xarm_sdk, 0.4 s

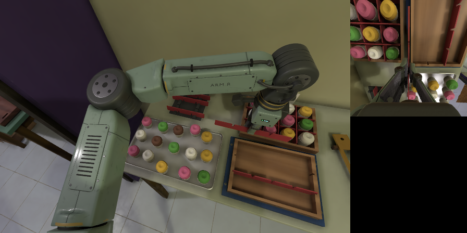R 688 -253 105, 4 4 -100, -100 2 -3, 2. Base. Camera 381 -157 584, 50 27 -82, 31 -94 -12
arm.set_servo_cartesian([687.7, -253.4, 104.8, -178.0, 2.3, -90.8])
arm.set_gripper_position(14)
base.move(0.0, 0.0, 0.0)

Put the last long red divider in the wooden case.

arm.set_servo_cartesian([628.9, -328.5, 89.5, -179.6, 2.6, -90.3])
arm.set_gripper_position(0)
base.move(-0.1, 0.0, 0.0)
